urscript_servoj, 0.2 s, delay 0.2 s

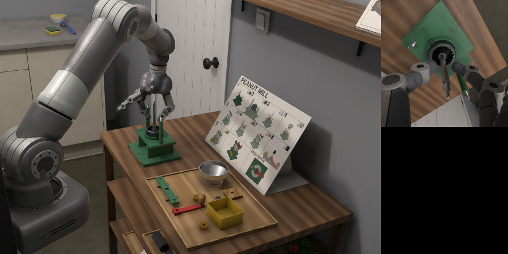R joints -1 41 26 82 -33 71 -108, 653 218 160, -2 8 -100, -45 89 8, 25, tips 0 -25 176, 30 123 158, 0 23 178, -30 123 158. Torso joints 758. Camera -350 -863 855, 67 60 -45, 68 -73 4
servoj([-0.0159, 0.7175, 0.4530, 1.4315, -0.5800, 1.2343, -1.8921])
rq_move(213)
set_thumb([0.000, -0.025, 0.176])
set_index([0.030, 0.123, 0.158])
set_middle([0.000, 0.023, 0.178])
set_ring([-0.030, 0.123, 0.158])
set_torso([0.758])

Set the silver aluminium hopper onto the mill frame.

servoj([-0.0144, 0.6870, 0.4582, 1.4096, -0.5859, 1.2952, -1.9191])
rq_move(211)
set_thumb([0.000, -0.026, 0.176])
set_index([0.030, 0.124, 0.157])
set_ring([-0.030, 0.124, 0.157])
